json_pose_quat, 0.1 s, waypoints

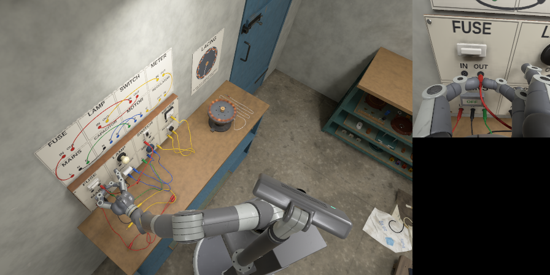R 490 626 1094, 86 51 -7, 51 -86 0, 5, tips 0 -16 158, 30 94 177, 0 12 161, -30 94 177. Base. Camera -119 443 2381, 47 -26 -85, -38 -92 7
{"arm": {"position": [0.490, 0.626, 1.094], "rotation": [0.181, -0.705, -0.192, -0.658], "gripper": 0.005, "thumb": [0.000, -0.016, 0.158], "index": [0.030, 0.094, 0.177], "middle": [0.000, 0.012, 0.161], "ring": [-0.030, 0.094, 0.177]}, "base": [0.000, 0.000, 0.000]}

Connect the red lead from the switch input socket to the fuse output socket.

{"arm": {"position": [0.492, 0.627, 1.094], "rotation": [0.180, -0.705, -0.192, -0.658], "gripper": 0.001, "thumb": [0.000, -0.001, 0.148], "index": [0.030, 0.095, 0.177], "middle": [0.000, -0.013, 0.144], "ring": [-0.030, 0.093, 0.177]}, "base": [0.000, 0.000, -0.001]}
